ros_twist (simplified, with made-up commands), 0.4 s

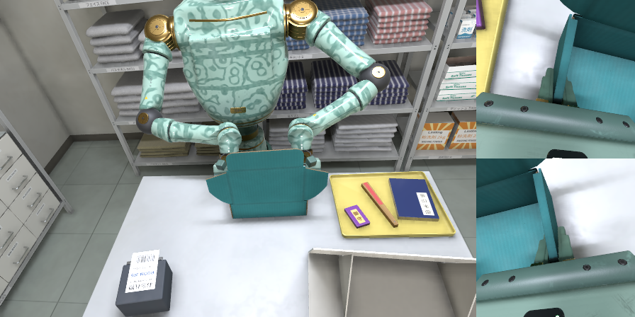R 463 -18 25, 52 1 -85, 1 -100 0, 9. L 466 213 24, 50 0 -86, 1 -100 0, 9. Base. Camera 1160 119 827, -74 -11 -66, -4 99 -11

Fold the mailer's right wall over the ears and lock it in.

right_twist: {linear: {x: -0.001, y: 0.005, z: 0.031}, angular: {x: -0.01, y: 0.02, z: 0.01}}
right_gripper: {position: 0.034}
left_twist: {linear: {x: -0.001, y: -0.002, z: 0.022}, angular: {x: -0.01, y: 0.03, z: 0.00}}
left_gripper: {position: 0.034}
cmd_vel: {linear: {x: 0.000, y: 0.000}, angular: {z: 0.000}}
